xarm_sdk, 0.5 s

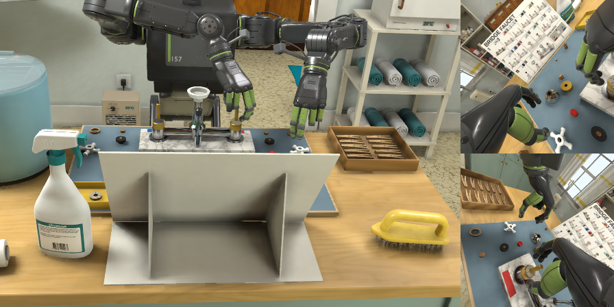R 491 108 117, 0 1 -100, 82 57 0, 44, tips 15 17 124, 24 76 125, 6 76 125, -10 40 66, -21 39 60. L 569 259 111, 0 0 -100, -94 34 -1, 51, tips 15 -14 125, 24 -80 126, 6 -80 125, -10 -40 66, -21 -39 60. Base. Camera 1774 -72 744, -86 11 -50, 9 99 7
right.set_servo_cartesian([491.3, 108.1, 116.7, 179.8, -0.2, 124.8])
right.set_gripper_position(389)
right.move_thumb(14.6, 17.4, 124.3)
right.move_index(24.0, 76.3, 125.2)
right.move_middle(6.5, 76.3, 125.2)
right.move_ring(-9.8, 40.1, 65.9)
right.move_little(-21.4, 39.0, 59.5)
left.set_servo_cartesian([568.5, 258.5, 111.0, -179.7, -0.2, -110.0])
left.set_gripper_position(451)
left.move_thumb(15.2, -13.8, 124.6)
left.move_index(24.1, -79.7, 125.6)
left.move_middle(6.1, -79.7, 125.3)
left.move_ring(-9.8, -40.5, 65.7)
left.move_little(-21.5, -38.9, 59.5)
base.move(0.0, 0.0, 0.0)

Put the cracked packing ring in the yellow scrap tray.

right.set_servo_cartesian([491.5, 107.5, 95.2, 179.9, -0.3, 124.7])
right.set_gripper_position(392)
right.move_thumb(14.7, 17.2, 124.3)
right.move_index(24.0, 76.4, 125.2)
right.move_middle(6.4, 75.9, 125.2)
right.move_ring(-9.8, 40.6, 65.4)
right.move_little(-21.5, 39.6, 59.1)
left.set_servo_cartesian([568.5, 258.4, 111.0, -179.7, -0.1, -110.0])
left.set_gripper_position(449)
left.move_thumb(14.9, -13.4, 124.5)
left.move_middle(6.1, -79.5, 125.2)
left.move_ring(-9.8, -40.5, 65.9)
left.move_little(-21.2, -38.9, 59.6)
